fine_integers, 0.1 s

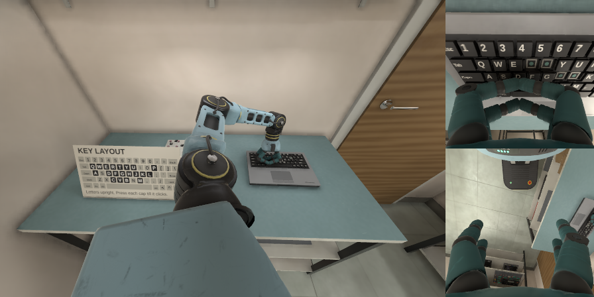R 285 -8 1236, 0 0 -100, 0 100 0, 112, tips 19 -66 131, 19 66 131, -19 66 131, -19 -66 131. L 395 515 822, -6 -26 -96, 97 -26 0, 0, tips 19 4 107, 19 -6 106, -19 -6 109, -19 5 109. Base. Head 77 42. Camera 69 81 1375, 16 72 -67, 98 -22 0
28466,-768,123551,11,-31392,10,11170,1858,-6585,13116,1857,6569,13122,-1857,6568,13122,-1857,-6569,13122,39459,51544,82187,23504,17991,-3119,0,1855,418,10653,1857,-597,10643,-1857,-552,10874,-1857,479,10887,0,0,0,13500,7403

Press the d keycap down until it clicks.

28492,-670,123574,14,-31394,12,11170,1858,-6583,13116,1857,6567,13123,-1857,6567,13123,-1857,-6567,13123,39413,51526,81795,23448,17971,-3248,0,1855,-215,10291,1857,459,9981,-1857,566,9945,-1857,-643,9942,-1,12,0,13484,7402
